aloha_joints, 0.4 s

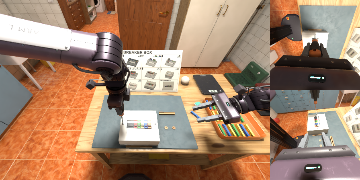R joints 121 95 -126 112 -60 51 -150, 380 -263 232, 1 86 -51, 100 -1 1, 46. L joints 129 23 -117 117 -65 27 86, 401 66 239, 0 0 -100, 100 -8 0, 33. Torso joints 750. Base. Camera 133 -2 650, 67 1 -74, 1 -100 0
[2.259, 0.408, -2.042, 2.043, -1.131, 0.475, 1.507, 0.30, 2.118, 1.656, -2.199, 1.960, -1.052, 0.884, -2.611, 0.42, 0.750, 0.000, 0.000, 0.000]

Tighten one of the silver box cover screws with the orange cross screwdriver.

[2.342, 0.375, -2.140, 2.061, -1.019, 0.512, 0.649, 0.00, 2.119, 1.655, -2.197, 1.960, -1.053, 0.885, -2.609, 0.42, 0.750, 0.000, 0.000, 0.000]
